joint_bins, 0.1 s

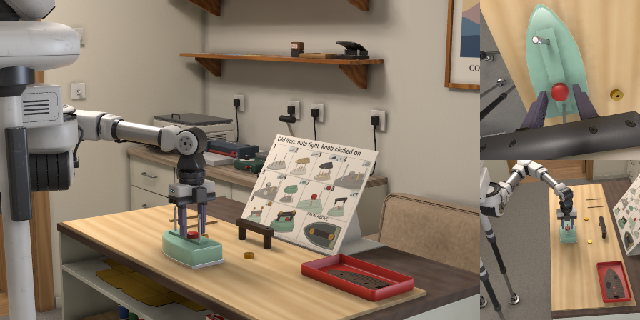R joints -69 98 92 126 85 83 33, 627 38 88, 0 -1 -100, 100 0 0, 43. Torso joints 660. Base. Camera -355 -1483 580, 59 79 -17, 80 -60 0

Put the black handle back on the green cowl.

132 130 124 119 123 131 133 99 128 128 128 128
